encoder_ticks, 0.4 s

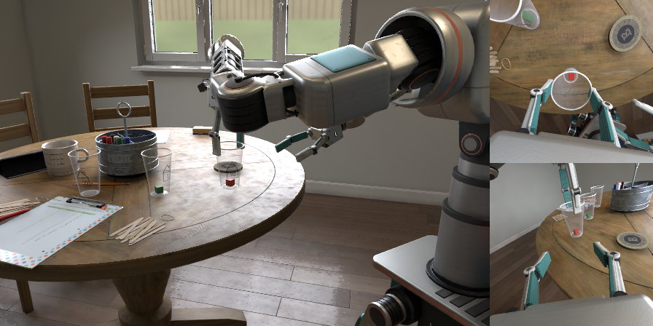R joints 82 -2 -111 82 -142 -3 -137, 460 306 102, 0 94 -34, 100 0 1, 99. L joints 49 70 -35 105 128 -132 -90, 485 504 144, -1 -1 -100, 26 -97 0, 81. Torso joints 255. Camera -526 1022 481, 82 -47 -32, -49 -87 -1
2979,2027,780,2979,433,2010,489,99,2602,2846,1648,3244,3505,546,1023,81,255

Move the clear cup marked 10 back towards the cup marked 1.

2981,2026,778,2977,435,2005,492,99,2548,2851,1691,3174,3445,587,909,103,255
